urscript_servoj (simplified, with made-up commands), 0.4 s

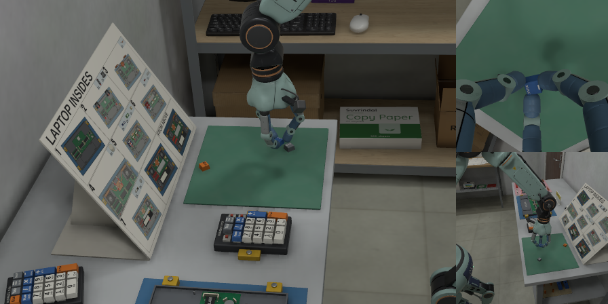R joints -1 30 104 -1 44 -10, 460 1 72, -8 -2 -100, 98 20 -9, 16, tips 0 -16 146, 13 8 146, -14 8 146. Torso joints 290. Base. Camera 338 1250 960, 14 -80 -59, -99 -12 -8
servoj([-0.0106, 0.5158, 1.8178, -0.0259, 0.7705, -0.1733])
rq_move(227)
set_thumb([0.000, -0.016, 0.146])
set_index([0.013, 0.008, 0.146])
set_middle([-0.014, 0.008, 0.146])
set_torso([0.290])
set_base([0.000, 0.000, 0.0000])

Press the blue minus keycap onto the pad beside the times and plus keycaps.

servoj([-0.1766, 0.6526, 1.5578, 0.1054, 0.9533, 0.5854])
rq_move(254)
set_thumb([0.000, -0.014, 0.145])
set_index([0.010, 0.006, 0.145])
set_middle([-0.010, 0.006, 0.145])
set_base([0.000, 0.000, -0.0001])
